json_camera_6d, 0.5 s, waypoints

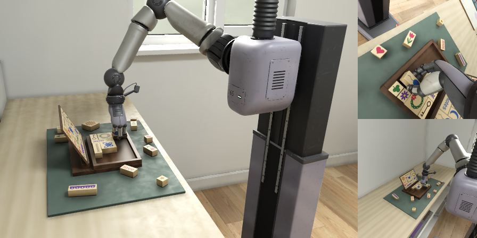R -212 50 1255, -17 69 70, 28 72 -64, 21, tips 13 21 105, 20 55 106, 5 55 106, -8 35 49. Base. Camera 580, 3 -93 -37
{"arm": {"position": [-0.212, 0.050, 1.255], "rotation": [0.944, -0.087, 0.318, 0.281, 0.719, -0.635], "gripper": 0.021, "thumb": [0.013, 0.021, 0.105], "index": [0.020, 0.055, 0.106], "middle": [0.005, 0.055, 0.106], "ring": [-0.008, 0.035, 0.049]}, "base": [0.000, 0.000, 0.000]}

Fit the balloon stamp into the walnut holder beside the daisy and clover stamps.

{"arm": {"position": [-0.213, 0.061, 1.261], "rotation": [0.944, -0.087, 0.319, 0.281, 0.719, -0.635], "gripper": 0.006, "thumb": [0.013, 0.029, 0.103], "index": [0.019, 0.050, 0.105], "middle": [0.005, 0.051, 0.105], "ring": [-0.008, 0.035, 0.049]}, "base": [0.000, 0.000, 0.000]}
